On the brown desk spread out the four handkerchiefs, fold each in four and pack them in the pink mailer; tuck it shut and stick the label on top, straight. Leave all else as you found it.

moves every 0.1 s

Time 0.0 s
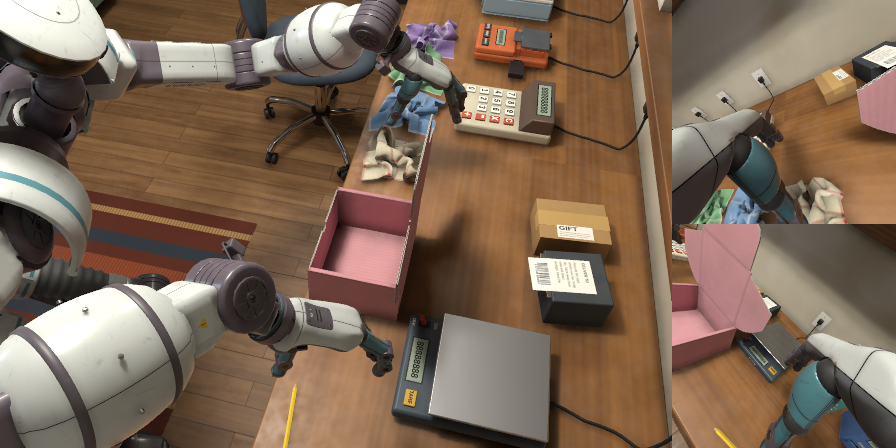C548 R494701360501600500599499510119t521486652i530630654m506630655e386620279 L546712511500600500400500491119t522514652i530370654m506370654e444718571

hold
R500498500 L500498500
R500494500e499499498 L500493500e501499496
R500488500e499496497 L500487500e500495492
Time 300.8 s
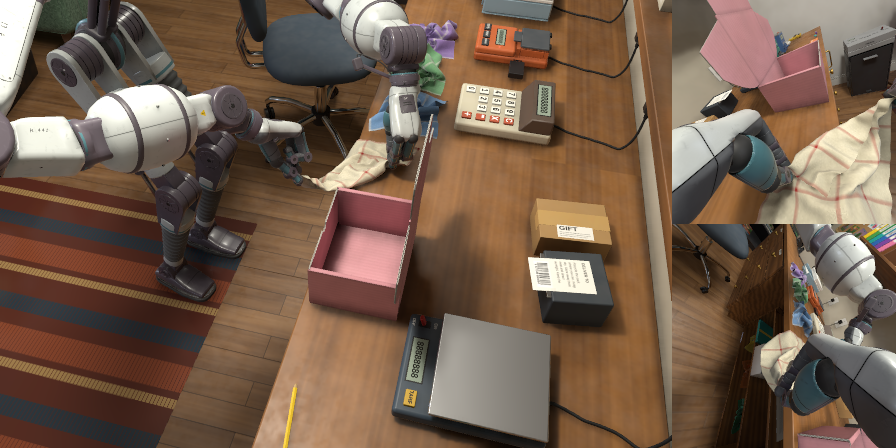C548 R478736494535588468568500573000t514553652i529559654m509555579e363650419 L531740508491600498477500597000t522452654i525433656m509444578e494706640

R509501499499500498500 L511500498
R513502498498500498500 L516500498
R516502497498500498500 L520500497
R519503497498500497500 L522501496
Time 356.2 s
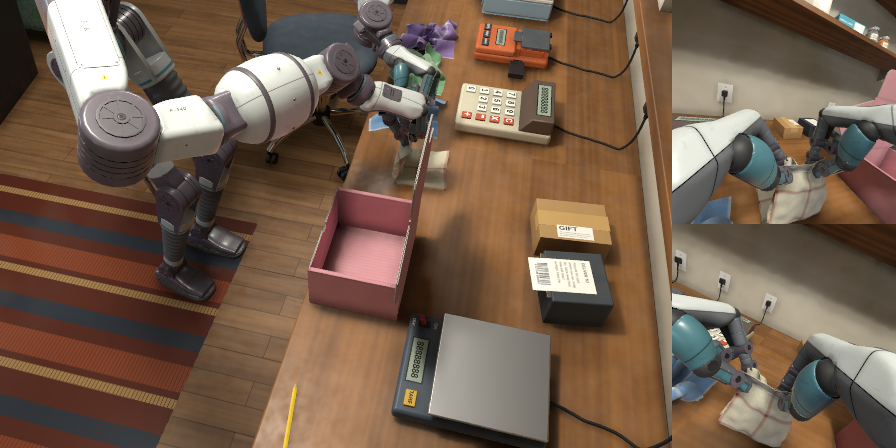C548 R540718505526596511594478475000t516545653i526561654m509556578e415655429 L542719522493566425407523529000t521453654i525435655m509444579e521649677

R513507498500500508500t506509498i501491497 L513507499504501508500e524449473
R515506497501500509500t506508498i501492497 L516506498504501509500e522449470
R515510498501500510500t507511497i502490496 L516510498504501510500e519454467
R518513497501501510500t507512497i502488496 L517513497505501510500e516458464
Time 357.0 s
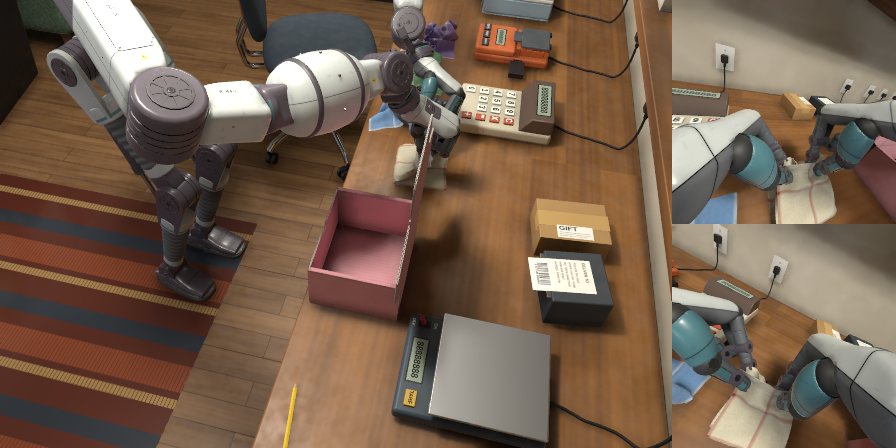C548 R552728503498599513597505474000t518546653i531560654m509556579e433650438 L554730521474569432405495531000t521453654i525435655m509444579e533620653

R504504500500500502500t504512496i497488495 L504505499502500502500t502480493i503518493
Rt504507498i498492497m500500499 Lt502482494i503516494
Ri501492497 Lt502484495i503515495
R500500499500500500500 Lt501488496i501512496
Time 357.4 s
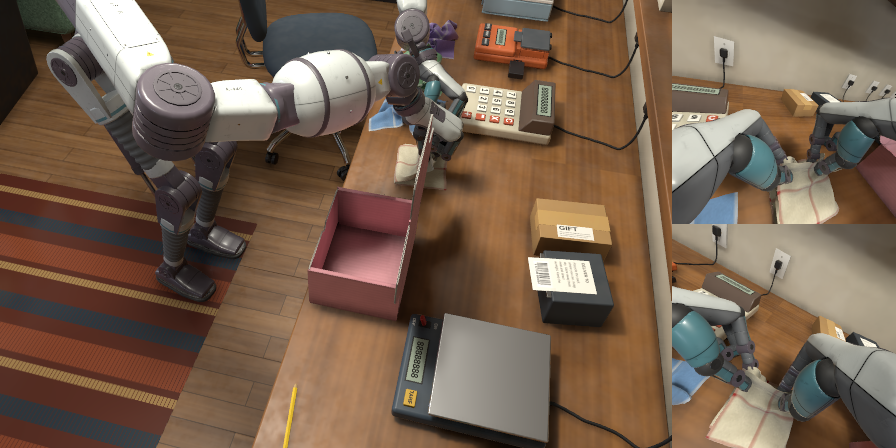C548 R552730504497599514596507474000t515546653i526561654m509556578e434650439 L555731520473569433405493531000t521452654i526434656m509444579e534619650

Li501512496
Rm500500501
Li502512496
L500500501
hold
L500500501500500501500i502511496
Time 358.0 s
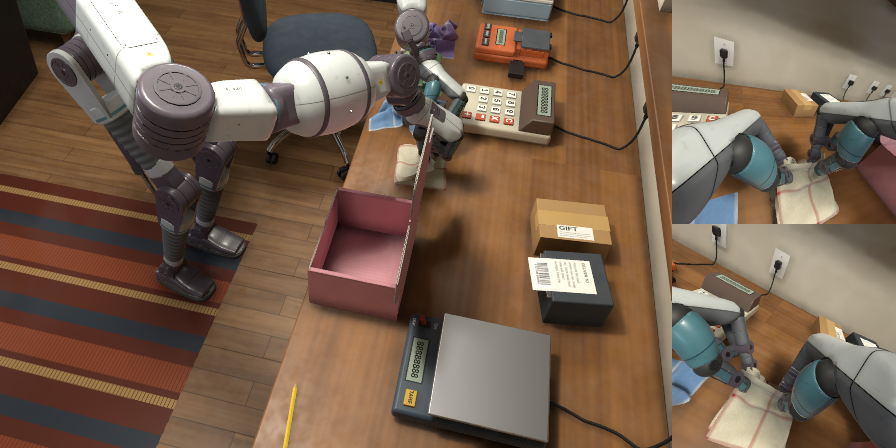C548 R553729503496599514596507474000t516545653i526560654m509556579e434650439 L555731520473570433405493531000t521453654i525435655m509444579e534618650

R502502500t507510498i502492497 L502502500i502512496
R504505499500500501500t507512497i502490496 L504504500500500501500t501485496i502514495
R506508499500500502500t507514496i502488495 L506507501501500502500t502483495i503516494
R507509499500500502500t506509498i500494498 L507509500t502488496i502512496
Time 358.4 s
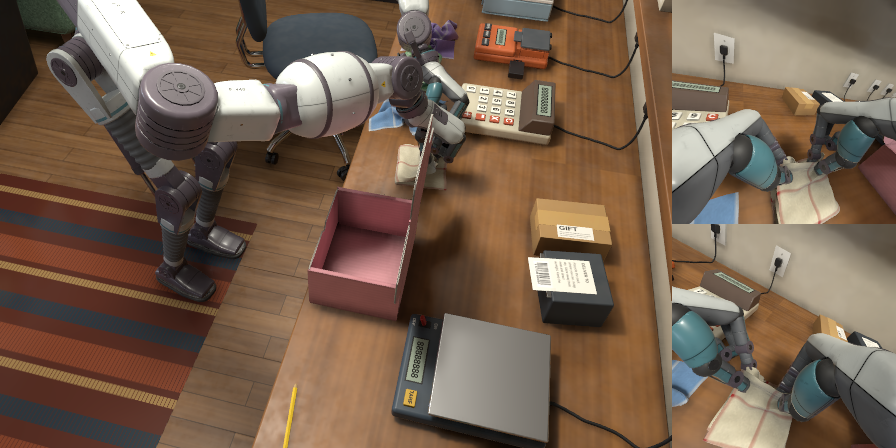C548 R554731503495599514596508474000t516545653i527559653m509556579e436651440 L556733520472569434405491531000t521452654i525434655m509444579e534619649

R507510499501500502500i501493498 L507510500500500501500t502487496i502514495
R505511499t506511497i501491497e506502505 L506511500500500502500t501485495i501516494
R504511499t507513497i502489496 L506511501t501483495i502517494
R504511499t507514496i502487495 L504511501t502481494i503519493
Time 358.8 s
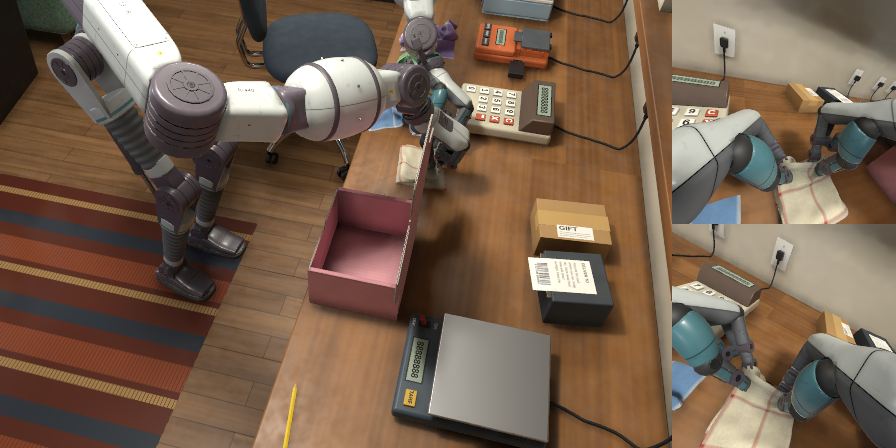C548 R556736503493599515596510474000t516545653i526560654m509556579e438652442 L559738520470569434406489531000t521452654i525434655m509444579e534623649

R503510500t506516495i502486494 L503510501t503480493i504520492
R502507500t506517495i502484494 L502506500t503479493i504521492
R501504499t507517495 L501502500
Rt506512497i502489496 L500501500t500481494i499518493
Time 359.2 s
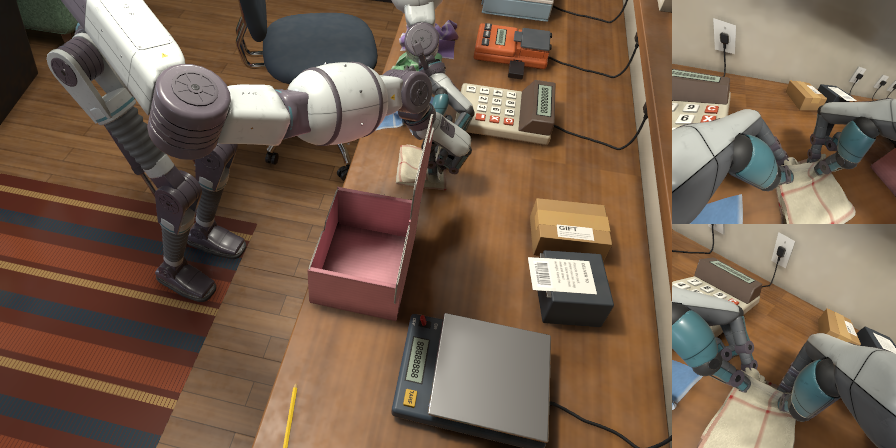C548 R558739503493599515596510474000t516545653i526560654m509556579e439654443 L560741520470569434406489531000t522453655i527436655m509444579e534626648

Rt506508498i501494498m500500499 Lt500486496i500513496
Rt506509498i501493497 Lt502487496i502512496
Rt506508498 Lt502485495i502514495
Rt506509498 Lt502486496i502512496
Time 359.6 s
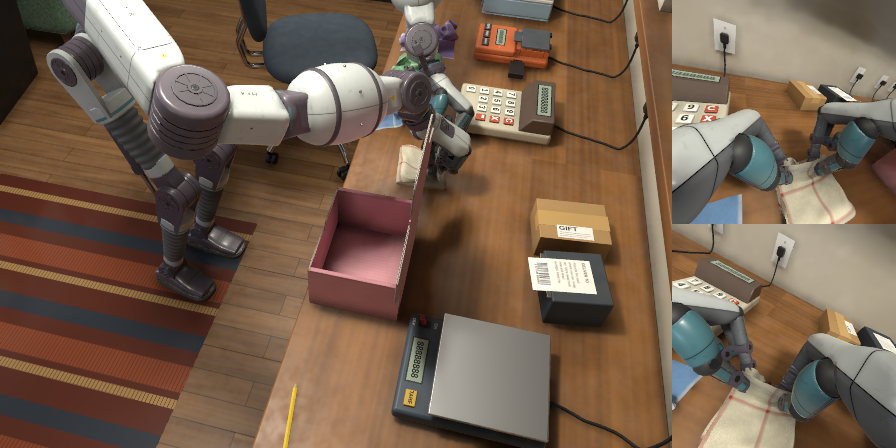C548 R557739503493599515596510474000t516546653i526561654m509556578e439654443 L560741520470569434406489531000t520453655i525436655m509444579e534627648

R501500499t506506498i501495498m500499502 L501500500t502489496i502508497m500500501
R502500499t506498500i499506501m500499507 L502500500t501500498i499496500m500501506
R503500499t505490501i497519502m500499513 L503500500t501510499i498484501m500499509
R503500499t504488501i497522501 L504500499t501512499i497480500m500501511
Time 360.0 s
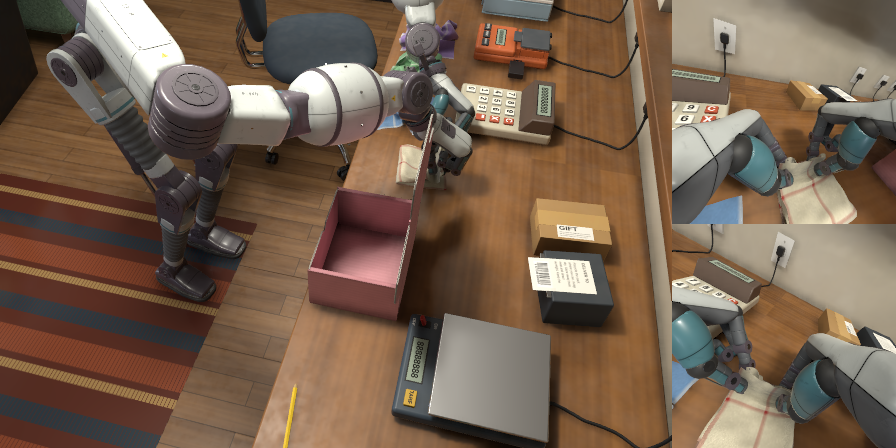C548 R558739503493599515596510474000t521542653i525569655m509554586e439654444 L560741520470569434405489531000t521457653i524432656m509445585e534627648

R504500500i498515500m499500507 L504500499i498483499m500501508
R504500500 L503501499i499492499m500500503
R504500499 L502501499m500500502e502496494
R503500499m500500501 L503500499
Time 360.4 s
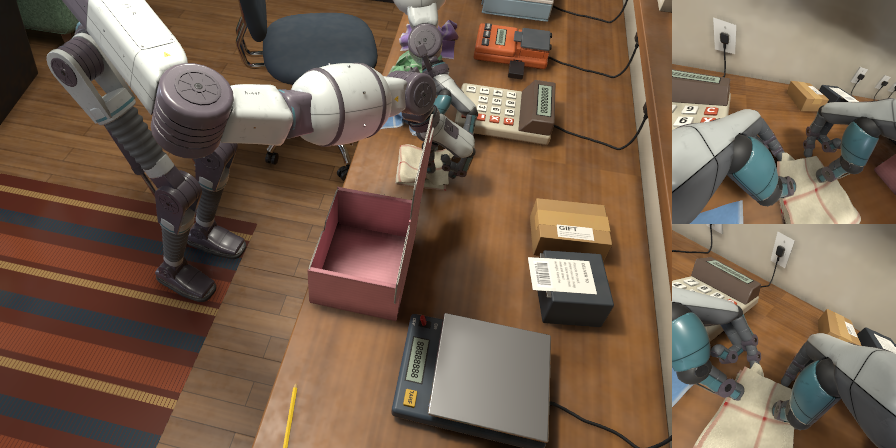C548 R560739502493599515596510474015t521533653i523583655m508555592e440654444 L562741520470569434406489531016t521467653i523416655m509445592e534626647

R503501499 L503500498
R504500499 L504499499
R503500500 L503500499
L502500500
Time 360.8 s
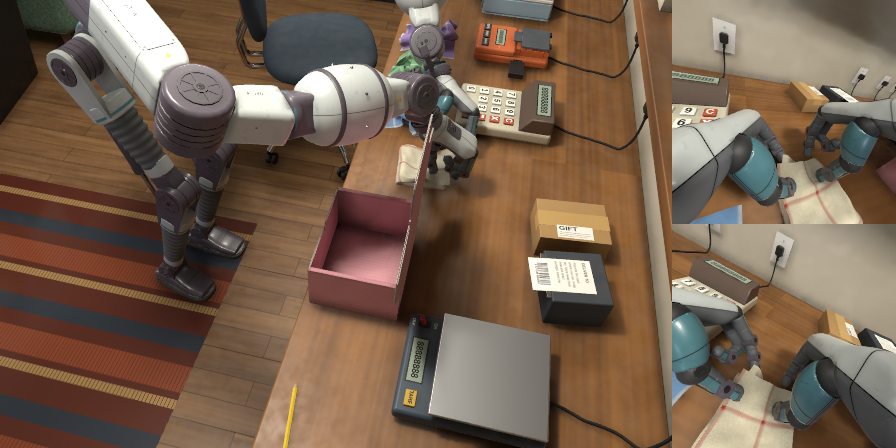C548 R561739502493599515596510474016t521533653i523583655m508555593e441654445 L563741519470569434406489531016t522468653i523416655m509446593e534626646

hold
hold
hold
R502499500 L502498500
R505497499 L505496500500499499500
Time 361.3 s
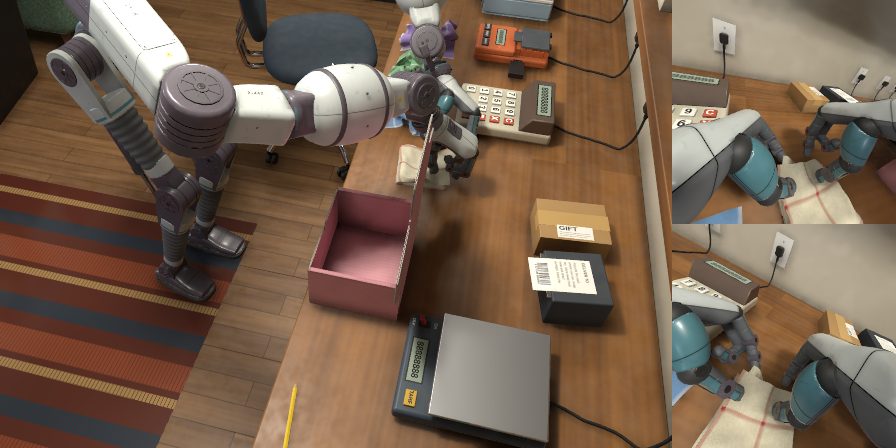C548 R562739502493599515596510474016t521533653i523583655m508555593e441654445 L564741519471569434405489531016t522468653i523416655m509446593e534626646

R508492498499499500500e507492503 L509492500
R510488498e508489503 L510489501
R510483499 L511483505
R507481500t500499500i500501500 L509481508
